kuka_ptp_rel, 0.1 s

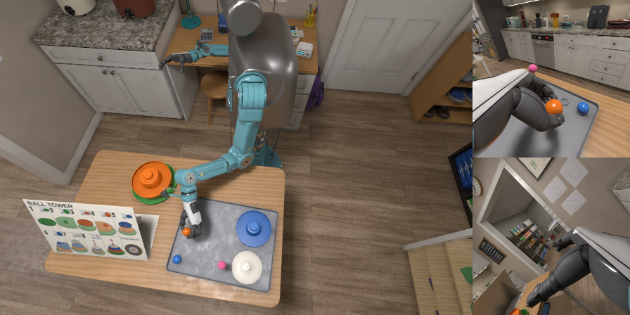R joints -12 27 -2 127 71 -22 46, 428 -157 236, 34 94 0, 94 -34 3, 96, tips 15 -12 123, 21 106 124, 4 106 125. L joints 10 12 36 108 -38 -88 101, 328 635 112, 42 45 -79, 69 -72 -4, 29, tips 15 -26 124, 22 -68 125, 4 -70 125. Torso joints 388. Base. Camera 100 835 1075, 1 -48 -88, -100 4 -4

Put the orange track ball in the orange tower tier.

R: PTP_REL {A1 -0.03, A2 0.03, A3 -0.08, A4 -0.08, A5 0.10, A6 0.11, A7 -0.15}
L: PTP_REL {A1 -1.43, A2 0.05, A3 -0.67, A4 2.22, A5 2.48, A6 0.70, A7 -2.47}
L: GRIP(14.1)
